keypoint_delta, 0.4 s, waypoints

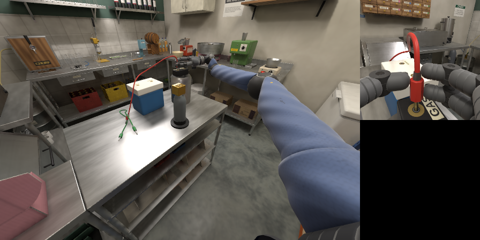R -32 199 925, -97 7 -24, -24 0 97, 14, tips 0 -24 159, 15 10 160, -15 15 160. Base. Camera 1342, 0 60 80, 100 0 0

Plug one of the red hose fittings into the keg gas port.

R499504500497500514503500486t500523489i500485491m500481491 B500500500
